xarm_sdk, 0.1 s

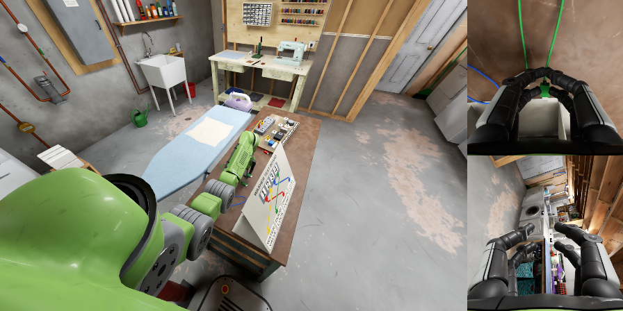R 579 -537 564, 90 -41 -11, 0 -24 97, 30, tips 18 -23 147, 18 23 147, -18 23 147, -18 -23 147. L 627 241 56, 0 0 -100, 99 -12 0, 0, tips 18 4 146, 18 -5 147, -18 -13 145, -18 13 146. Base. Head 29 46. Camera 105 38 781, 61 33 -72, 48 -88 0
right.set_servo_cartesian([579.0, -537.4, 563.6, 96.3, -12.6, 64.0])
right.set_gripper_position(202)
right.move_thumb(18.3, -23.2, 146.7)
right.move_index(18.4, 22.8, 146.7)
right.move_middle(-18.4, 23.0, 146.8)
right.move_ring(-18.4, -22.7, 146.8)
left.set_servo_cartesian([626.6, 241.3, 55.5, 179.8, -0.3, 83.3])
left.set_gripper_position(0)
left.move_thumb(18.4, 4.1, 146.4)
left.move_index(18.4, -4.8, 146.6)
left.move_middle(-18.4, -13.2, 145.3)
left.move_ring(-18.4, 13.0, 145.6)
base.move(0.0, 0.0, 0.0)
head.move(28.6, 46.0)

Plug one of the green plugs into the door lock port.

right.set_servo_cartesian([579.1, -537.2, 563.6, 96.2, -12.6, 64.0])
right.move_thumb(18.3, -23.0, 146.0)
right.move_index(18.4, 22.4, 146.4)
right.move_middle(-18.4, 22.2, 146.4)
right.move_ring(-18.4, -22.8, 147.0)
left.set_servo_cartesian([627.4, 241.7, 57.4, 180.0, -0.2, 83.3])
left.move_thumb(18.5, -26.3, 125.2)
left.move_index(18.4, 38.2, 112.0)
left.move_middle(-18.4, 27.8, 118.3)
left.move_ring(-18.4, -28.1, 117.2)
base.move(-0.1, 0.0, 0.0)
